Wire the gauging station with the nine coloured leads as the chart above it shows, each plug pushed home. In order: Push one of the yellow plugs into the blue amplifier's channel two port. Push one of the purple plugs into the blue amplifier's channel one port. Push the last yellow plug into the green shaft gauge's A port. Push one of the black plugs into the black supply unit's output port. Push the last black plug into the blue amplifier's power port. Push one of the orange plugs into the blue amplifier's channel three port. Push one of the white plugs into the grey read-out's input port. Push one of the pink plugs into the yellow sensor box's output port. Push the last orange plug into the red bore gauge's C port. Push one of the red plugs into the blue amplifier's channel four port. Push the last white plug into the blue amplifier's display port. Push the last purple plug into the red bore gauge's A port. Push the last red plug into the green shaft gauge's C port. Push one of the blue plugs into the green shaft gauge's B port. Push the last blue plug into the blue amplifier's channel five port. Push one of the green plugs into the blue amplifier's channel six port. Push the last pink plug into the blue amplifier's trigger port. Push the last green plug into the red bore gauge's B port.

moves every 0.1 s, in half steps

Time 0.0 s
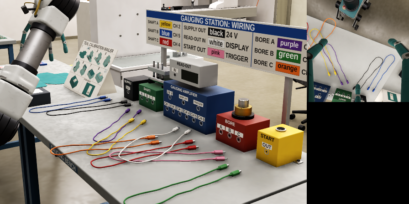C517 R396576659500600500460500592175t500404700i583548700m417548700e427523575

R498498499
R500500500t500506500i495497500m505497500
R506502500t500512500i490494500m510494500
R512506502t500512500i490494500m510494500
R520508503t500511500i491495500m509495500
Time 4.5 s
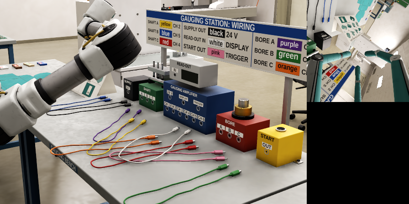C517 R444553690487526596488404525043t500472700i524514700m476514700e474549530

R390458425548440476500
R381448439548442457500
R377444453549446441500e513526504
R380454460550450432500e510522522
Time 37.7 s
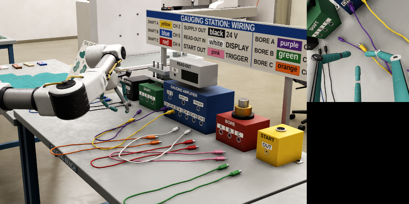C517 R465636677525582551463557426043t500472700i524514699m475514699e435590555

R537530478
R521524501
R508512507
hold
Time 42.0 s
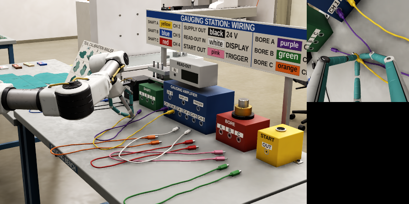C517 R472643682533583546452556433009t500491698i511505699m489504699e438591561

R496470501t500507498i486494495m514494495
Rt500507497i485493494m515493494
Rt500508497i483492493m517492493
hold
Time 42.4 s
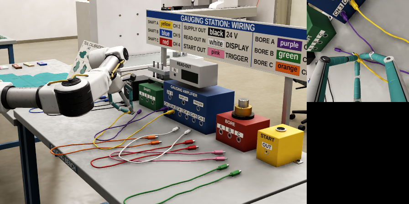C517 R472640682533583546452556433008t500493697i511505699m489504699e438590561

Rm518492493
R497496503501502498500m518493493
R496486518501504496500
R492476535504508495500i482493493
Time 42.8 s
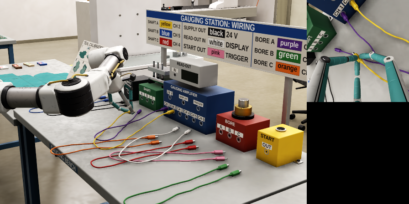C517 R472640682533582546451557433007t500493697i511504699m489504699e438589562

R489476564506514494500
R486482586507518492500
R482490604508522490500
R481496614508522490500
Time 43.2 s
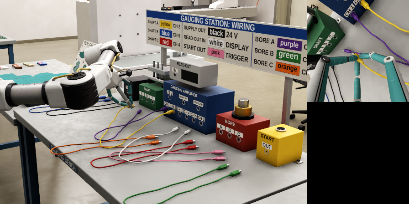C517 R471636694540579546448561440007t500493697i511504699m489504699e441587573

R479498620510522489500e515484621
R477500621510522489500
R475500620510522489500
R472500617510522489500
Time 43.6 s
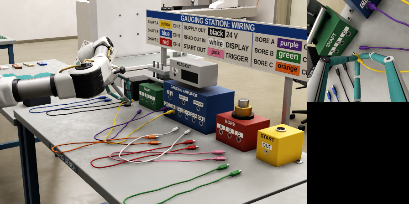C517 R468636713550575544445567450007t500493697i511504699m489504699e442584593

R480502609510524489500
R491506598510522489500
R504514575508520490500t500506498m518494492
R513518549507516492500
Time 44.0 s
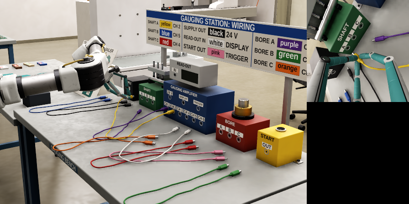C517 R467637729560569541443572460007t500493697i511504699m490504699e441584612

R516516527
R511512512i481494493m518494493
R506506506
hold
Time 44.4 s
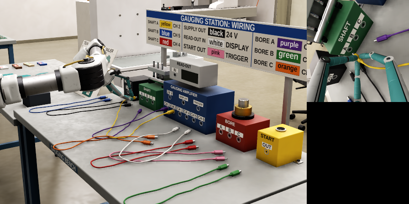C517 R470640732563567539443574464007t500493697i511504699m490504699e440586616

hold
Rt500505499i480494492
hold
hold
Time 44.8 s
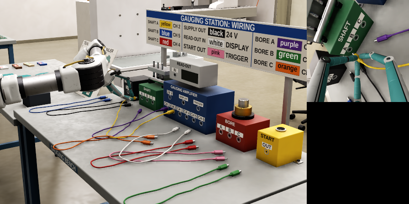C517 R470640733563567539443574464007t500493697i511505699m490504699e440586616

R501496504499502502500
R506496506497504503500
R509496509497506503500i480495492
R513498513497506503500
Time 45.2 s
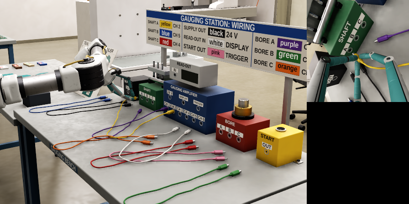C517 R471640733563568538442573464007t500493697i511505699m490504699e439586618

R520502517
R524506523m519494493e495506522
R520508521e496508518
R514504515e496504511
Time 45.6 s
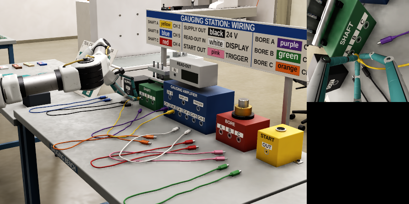C517 R474641736562569536440572465007t500493697i511505699m490504699e439586621

R508500509
R506496506
R508496507
R509496505m518494493
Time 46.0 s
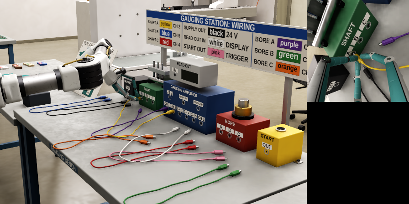C517 R476641737562569536440572465007t500495697i511506699m490506699e438586622

Rt500503499m518492493
R507498504t500502499
hold
hold
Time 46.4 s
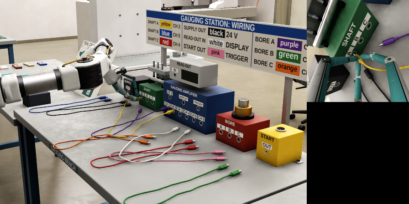C517 R476640737562570536440572465007t500495696i511507699m490507699e438586622

Rt500501500
Rm518492493
R500500500
R491502495
R484502491
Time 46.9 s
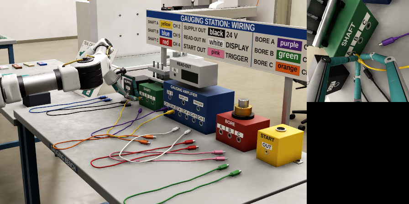C517 R476641737562569536440572465007t500494697i511506699m489505699e438586622

R479500487i480492492m520493492
R478496489t500503499
Rt500504499
Ri479494492
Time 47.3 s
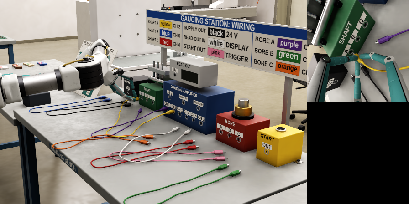C517 R473641735563569536440572465007t500494697i511506699m489505699e439586620

hold
hold
R498496499503498497500
R500494500504496495500t500503499
R502494501505494491500
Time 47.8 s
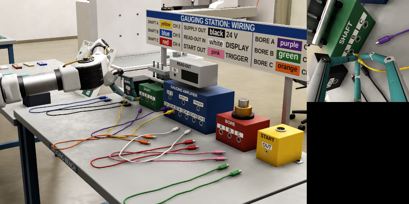C517 R473641735563568537441573465007t500494697i511506699m489505699e439586619

R504494501504494493500i480494492
R506500506m521495492
R508502509
R509504511501500498500
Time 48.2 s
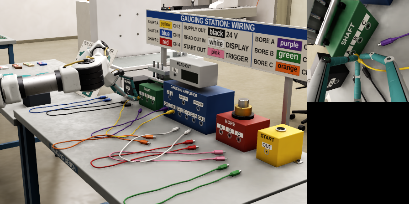C517 R475640736564565540445576465007t500494697i511506699m490505699e439587618

R505504510m520495492
R506500508
R504498506
R506496506
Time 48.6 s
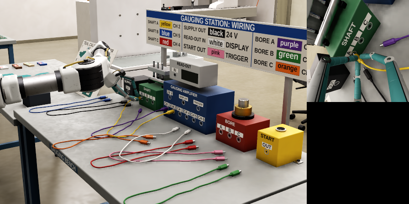C517 R476641737564565540445576465007t500494697i511506699m490505699e439587619

R506496506
hold
hold
hold
R505498504t500503499i476492490m522492491
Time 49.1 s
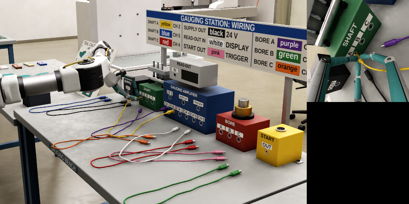C517 R477641737564565540445576465007t500495697i511507699m490506699e439587620

R507498504t500504499i475491490m524491490
R509498505
Ri476492491m523492491
R509498505i476492490
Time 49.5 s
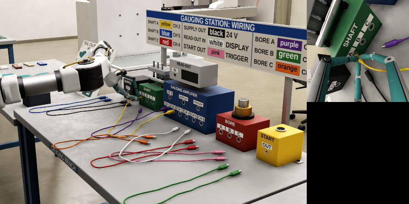C517 R477640738564565540445576465007t500496697i511507699m490507699e439587620

hold
R507498504i476491490
Rt500502499
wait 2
Rt500501500i488495496m512495496
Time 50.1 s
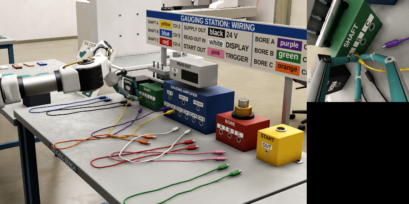C517 R477640738564565540445576465007t500496696i511508699m490507699e439587620

R504500501500500500500t500500501i500500501m500500501
R500504500t500499500i501500500m499500500
R497508497499498502500t500498500i501501500m499500500
R489508494t500497500i501501499m499501499
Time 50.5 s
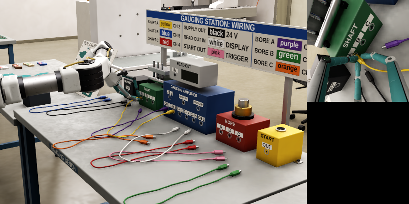C517 R477641738564566541445576465011t500494697i513508699m488507699e439588620

R489508494497498501500t500497500i502502499m498502499
Rt500491501i504502500m496503500
Rt500489502
R496500499t500489502i502500501m498501501
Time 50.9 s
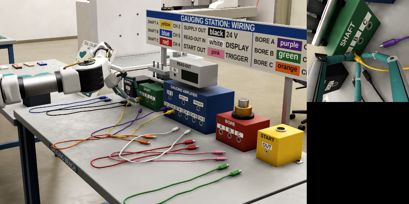C517 R477642737563566540444575464025t500483699i517510699m484510699e439588619

Ri500499501
Rt500499500m500499500
Rt500502500
Rt500504500i495497500m504497500
R497498503t500504500
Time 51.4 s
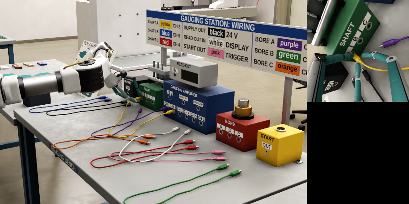C517 R477642737563566540444575464024t500481699i515509700m484509699e439588619

Rt500504500i495497499m504498500
Rt500504500i495497500m504497500
R497498503t500504501i499500500m504497500
Rt500501500i498499499m502499499
Rt500508497i488493495m512494495
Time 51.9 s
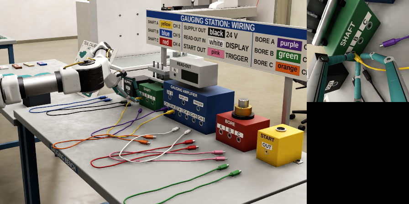C517 R476642737563566540445575464016t500485700i512507700m488507700e439588619

Rt500515493i477487489m521489490
R497496501i479488491m519489492
R499492502t500512496m519490492
R499492502t500510497i479490491
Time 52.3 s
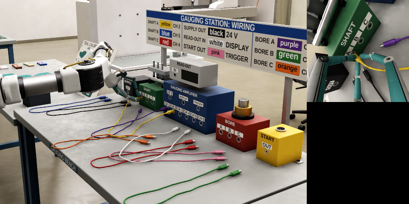C517 R477642737563566540445575464010t500489697i511505699m489505699e439588619

R499492502
Rm520491492
Rt500511496i476489489m523490490
Rt500513495i473487487m526488488
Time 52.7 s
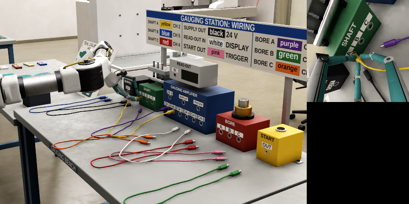C517 R477641737563566540444575464009t500491697i511505699m490506699e439588619

Rt500514495i471486486m528487487
Rt500517494i467484483m532484484
R499496504t500519493i464482481m535483482
R501498504t500516494i467484483m532485484
R503498505t500510497i472488487m527489488
R506498506t500512495i468486484m530487485
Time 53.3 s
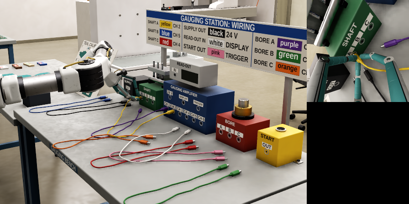C517 R477641737563566540444575464009t500492697i511506699m490506699e439588619

R510496508t500515494i465484482m534484483
R516496509t500517493i462482479m537482480
R523496514t500516494i461481479
R525498515i462481480m537482480
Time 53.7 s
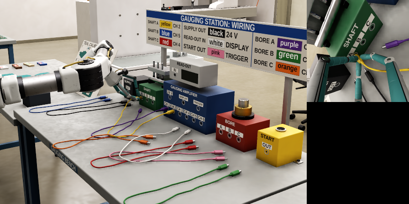C517 R478641738563567540444574463008t500495695i510508699m490508699e439588620

R518498510t500513495i463481480m536482481
R504500501t500516493i465479481m533477482
R497500497
R495500496m534476481
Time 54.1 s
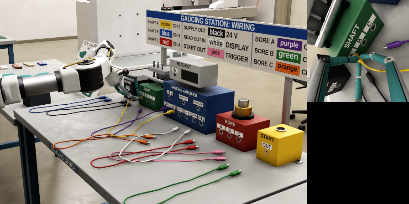C517 R478641738563567540444575464007t500495695i510506699m490508699e439588620

R494500498i465481481m534478481
R496498499500500500500
Ri465483482m534481482
Rt500511496i474488488m526486488
Rt500509497i475489489m524487489
hold
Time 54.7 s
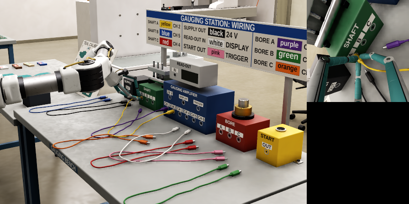C517 R478641738563566541444575464007t500495695i511505699m490507699e439588620

R498498499
Rt500507497i481492492m519490492
Rt500503499i493497498m507496498
Rt500499500i501500500m499500500
Rt500499500i501501500m499501500
Rt500498500i501501500m499501500
Rt500498500i502501500m499501500
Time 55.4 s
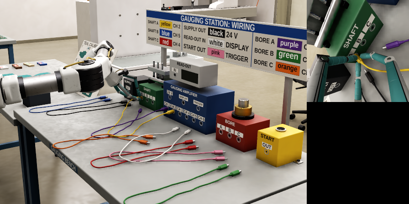C517 R478641738563566540444575464013t500492695i513507700m487509700e439588620

Rt500493501i506503500m495503500
Rt500484503i510506500m489506500
R496498501t500485503i510506500
Rt500489502m494503500
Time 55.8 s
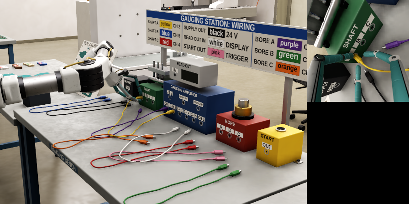C517 R478641738563567540444575464035t500480698i522512700m478514700e439588619

Rt500491502m498500500
Rt500491502
Rt500490503i500501500
R499496502t500489503
R497492501t500488503
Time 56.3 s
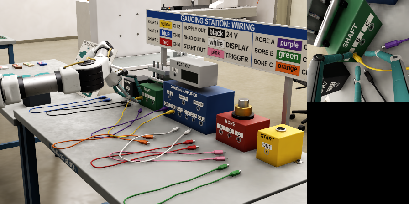C517 R477641738563567540444575464040t500477699i524514700m476514700e439588619

R494486498t500487502
R489474496t500487502
R477458488499504504500t500487502e498474499
R463446485497508508500e495464503
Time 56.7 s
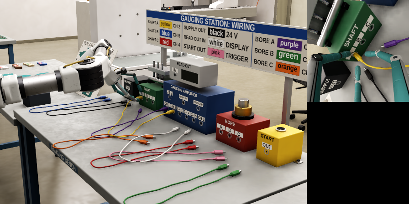C517 R476639737563567540444575464044t500471700i524514700m476514700e439586619

R441448495494512513500
R420462511492514516500t500503500
R415488539490516518500t500508499
R418512561490518518500t500508499
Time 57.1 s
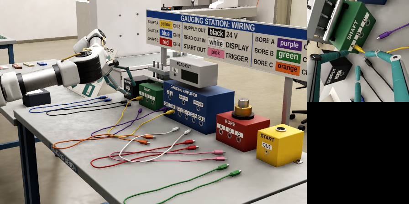C517 R466632737560573534436568466047t500467701i524514700m476514700e437581625

R430528570490518518500t500505499
R442536565490518518500
R461532548492514516500
R475524532494512513500
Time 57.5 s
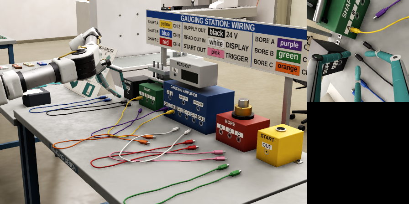C517 R456638747555580523426560469043t500472700i524514700m476514700e429582641

R486512516
R494502506499504504500
R495498503
hold
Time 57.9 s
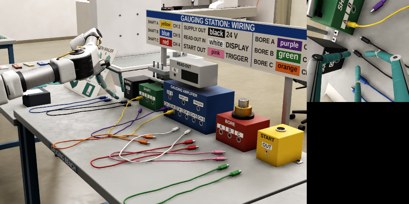C517 R454640748553583520423556470043t500472700i524514700m476514700e427583645

hold
R509514505t500506500i495497500m505497500
R518530508
R525544513t500506500m505497500
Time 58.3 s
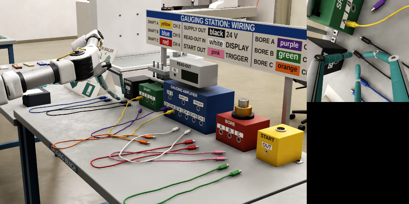C517 R456643749552583521423556470033t500477700i520512700m480511700e427584645

R525546513t500506500i495497500m505497500
R518540510501498498500t500506500m505497500
R511530506t500506500i495497500m505497500
R503520503t500506500i495497500m505497500
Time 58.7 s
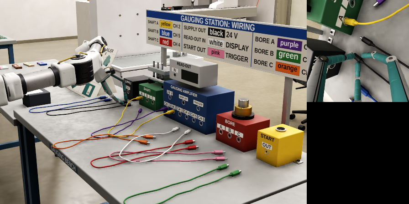C517 R459649751553582521423557470019t500485700i515507699m486507700e427588646

R499514502t500506500i496498500m505498500
Rt500501500i496499500m505499500
R500512500i495499500m500501500
Rt500507498i494498498m507498498
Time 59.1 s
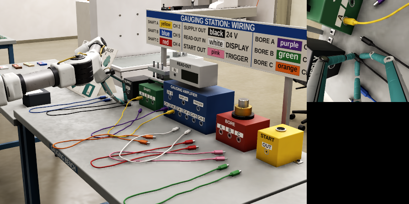C517 R459649751553582522424557470014t500485700i512505699m488505699e427589646

Rt500510497i491497497m510497497
Ri492498497
Ri492497497
R500502500m509496497
R500490500
R498474499
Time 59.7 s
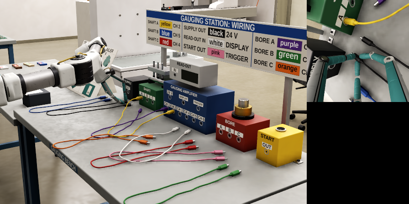C517 R459649751553582522424557470013t500487699i511505699m489505699e427589646

R497458501
R496446501t500504499i489495496m512495496
R496446501t500504499i487495495m514494495
R496462501t500505498i485494494m515494494
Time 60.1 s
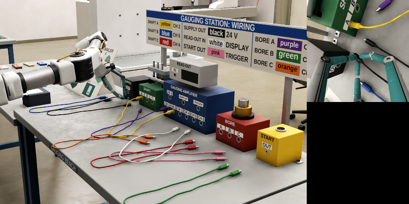C517 R459643751553582521423557470009t500491698i511505699m489505699e427585646

Rt500506498i484494494m516494494
Rt500507497i482494493m518493492
Rt500508498i481493493m520493492
Ri480493492
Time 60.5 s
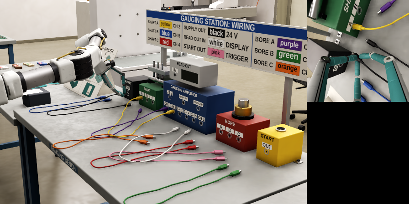C517 R459640751553582521423557470008t500492698i511504699m489504699e426584646

Rt500507498m521493492
Ri480494492m520494492
R493496502501500498500t500509497i476492490m524491490
R477494507503496491500t500511496i473491488m527490488
